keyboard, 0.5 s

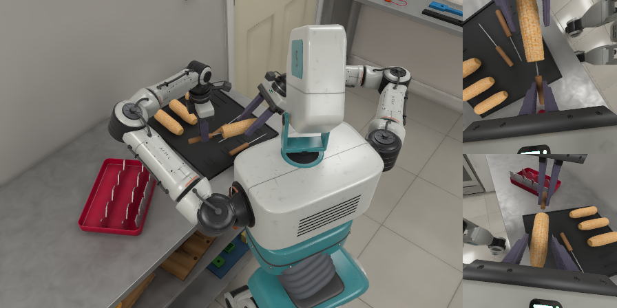R 32 1009 1065, -66 71 -24, -34 1 94, 61. L -108 1005 1013, 0 100 0, 34 0 -94, 15. Base. Camera 1134, -1 73 68, 100 2 0

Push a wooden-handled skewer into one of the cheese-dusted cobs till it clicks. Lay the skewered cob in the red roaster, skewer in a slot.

R> d1 r12 w17 e4 L> a107 s45 q5 x15
